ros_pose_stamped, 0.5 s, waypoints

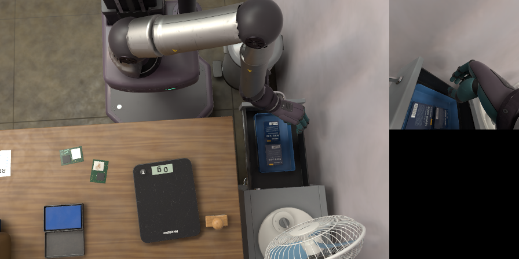R 258 500 124, 41 26 -87, 16 92 35, 15, tips 15 33 123, 21 62 125, 4 64 125, -13 64 122, -28 67 109. Camera 422 146 1250, -14 1 -99, 6 100 0
pose: {position: {x: 0.2579, y: 0.4997, z: 0.1235}, orientation: {x: 0.116, y: 0.961, z: 0.161, w: 0.192}}
gripper: {position: 0.0152}
thumb: {thumb_x: 0.0155, thumb_y: 0.0330, thumb_z: 0.1231}
index: {index_x: 0.0207, index_y: 0.0621, index_z: 0.1248}
middle: {middle_x: 0.0040, middle_y: 0.0643, middle_z: 0.1251}
ring: {ring_x: -0.0127, ring_y: 0.0644, ring_z: 0.1215}
little: {little_x: -0.0277, little_y: 0.0666, little_z: 0.1088}

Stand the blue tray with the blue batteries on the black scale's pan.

pose: {position: {x: 0.3076, y: 0.5102, z: 0.0893}, orientation: {x: 0.025, y: 0.962, z: 0.093, w: 0.255}}
gripper: {position: 0.0163}
thumb: {thumb_x: 0.0152, thumb_y: 0.0311, thumb_z: 0.1244}
index: {index_x: 0.0206, index_y: 0.0627, index_z: 0.1256}
middle: {middle_x: 0.0040, middle_y: 0.0628, middle_z: 0.1253}
ring: {ring_x: -0.0127, ring_y: 0.0638, ring_z: 0.1215}
little: {little_x: -0.0277, little_y: 0.0658, little_z: 0.1088}
